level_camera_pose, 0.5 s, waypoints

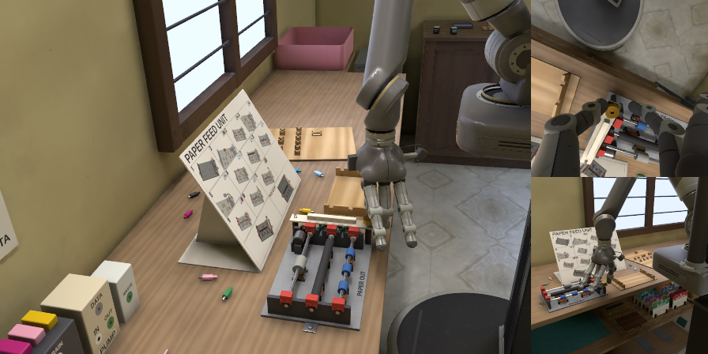R 207 605 946, 0 100 -3, 12 -3 -99, 34, tips 0 -32 177, 30 124 157, 0 26 178, -30 124 157. Base. Camera 686, -3 46 89, 100 6 0
R552651487500600497512497401034t500500500i500500500m500500500r500500500 B500500500

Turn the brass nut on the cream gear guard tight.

R545651489500600497512497401029t500505498 B500500501
